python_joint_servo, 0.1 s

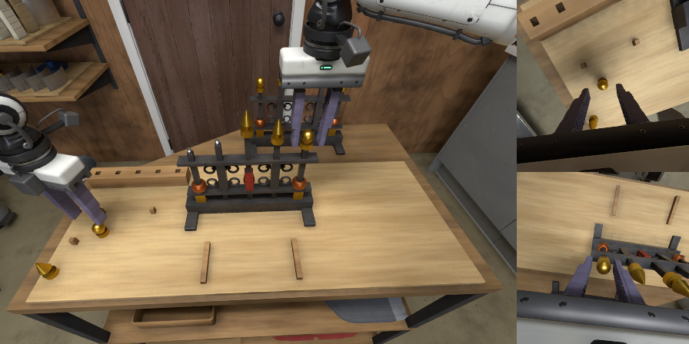R joints 106 24 -96 77 -76 94 -127, 526 -124 233, 0 0 -100, 1 100 0, 42. L joints 99 62 -107 98 -87 80 19, 464 354 92, 0 0 -100, -27 -96 0, 53. Torso joints 360. Base. Head -3 46. Camera 151 -4 530, 69 -4 -72, -5 -100 0
right.servo_j([1.855, 0.421, -1.671, 1.348, -1.324, 1.645, -2.211])
right.gripper.move(0.042)
left.servo_j([1.721, 1.085, -1.874, 1.709, -1.524, 1.394, 0.335])
left.gripper.move(0.053)
torso.move(0.360)
base.move(0.000, 0.000, 0.000)
head.move(-0.053, 0.801)

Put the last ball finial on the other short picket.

right.servo_j([1.846, 0.425, -1.674, 1.357, -1.331, 1.634, -2.206])
head.move(-0.050, 0.801)
